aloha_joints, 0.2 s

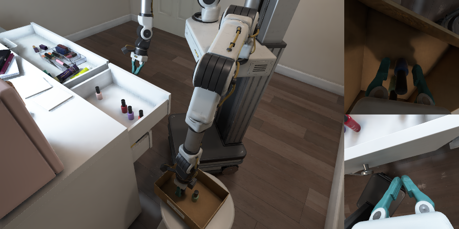R joints 13 51 19 125 -17 -12 -31, 411 -82 682, 30 30 -91, 71 -71 0, 0. L joints 58 89 3 86 -29 5 -74, 249 452 478, 0 0 -100, -71 -71 0, 48. Torso joints 561. Camera 376 801 1252, -13 -70 -71, -99 14 4
[1.013, 1.551, 0.045, 1.509, -0.504, 0.090, -1.295, 0.66, 0.227, 0.888, 0.336, 2.184, -0.294, -0.212, -0.538, 0.00, 0.561]

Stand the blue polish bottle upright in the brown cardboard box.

[1.015, 1.552, 0.047, 1.505, -0.505, 0.093, -1.296, 0.69, 0.227, 0.888, 0.336, 2.185, -0.294, -0.213, -0.538, 0.00, 0.561]
